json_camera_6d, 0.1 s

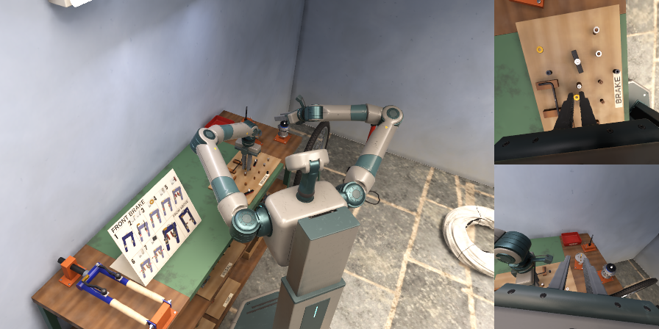R 166 -241 2188, -57 -2 82, 76 -39 52, 32. L -4 16 2300, -6 75 66, 89 34 -31, 14. Base. Camera 1568, 6 -75 -66
{"right": {"position": [0.166, -0.241, 2.188], "rotation": [-0.309, -0.921, -0.238, 0.761, -0.389, 0.519], "gripper": 0.032}, "left": {"position": [-0.004, 0.016, 2.300], "rotation": [0.460, -0.570, 0.681, 0.886, 0.344, -0.310], "gripper": 0.014}, "base": [0.000, 0.000, 0.000]}

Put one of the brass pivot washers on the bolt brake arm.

{"right": {"position": [0.146, -0.228, 2.209], "rotation": [-0.331, -0.936, -0.118, 0.792, -0.343, 0.505], "gripper": 0.032}, "left": {"position": [-0.022, -0.017, 2.261], "rotation": [0.416, -0.652, 0.634, 0.908, 0.331, -0.256], "gripper": 0.011}, "base": [0.000, 0.000, 0.000]}
